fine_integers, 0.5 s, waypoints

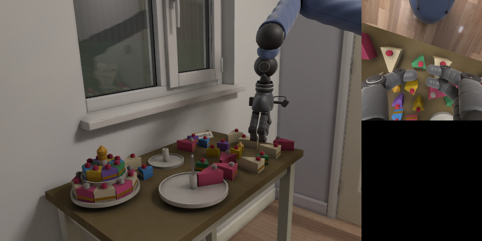R 555 -262 94, 3 1 -100, 28 96 2, 19, tips 0 -21 159, 15 20 160, -15 20 160. Base. Camera 595 790 441, 23 -94 -25, -97 -23 -4
55482,-26199,9446,4450,30798,181,1876,0,-2116,15871,1517,2006,15998,-1517,2014,16023,0,0,0

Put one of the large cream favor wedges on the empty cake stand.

49911,-33780,7481,10015,29699,137,1816,0,-2058,15886,1517,2017,15990,-1517,2025,16015,-31,-3,-1
